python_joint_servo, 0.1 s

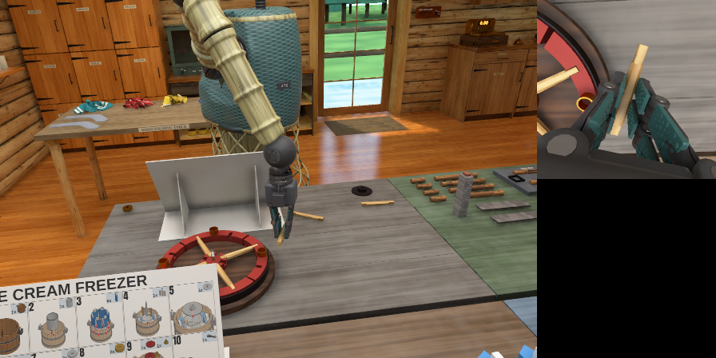R joints 126 27 8 105 -55 -29 77, 713 -359 107, 3 -2 -100, 70 72 1, 15. Torso joints 745. Base. Camera 1482 -850 696, -78 46 -43, 53 85 -5
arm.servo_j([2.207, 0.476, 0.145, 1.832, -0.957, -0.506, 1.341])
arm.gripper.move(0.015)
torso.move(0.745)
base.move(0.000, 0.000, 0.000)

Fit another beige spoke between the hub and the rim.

arm.servo_j([2.267, 0.529, 0.041, 1.904, -1.005, -0.452, 1.349])
arm.gripper.move(0.009)
